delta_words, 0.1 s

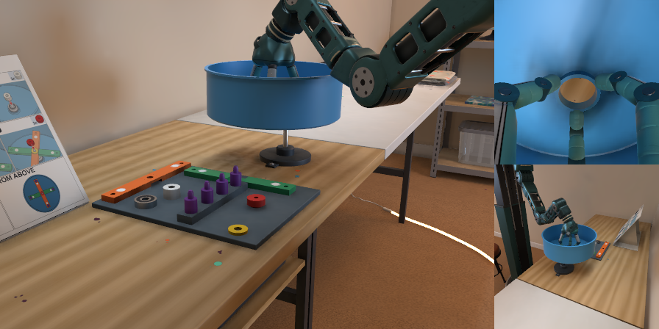R 59 236 1143, 0 100 0, 80 0 -60, 47, tips 0 -30 152, 28 16 152, -28 16 152. Base. Camera 370, 0 31 95, 100 -1 0

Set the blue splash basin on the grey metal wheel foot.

R right 32 down 19 away 29 cw 5 close 15t500513495i487492494m515492495 B500500500
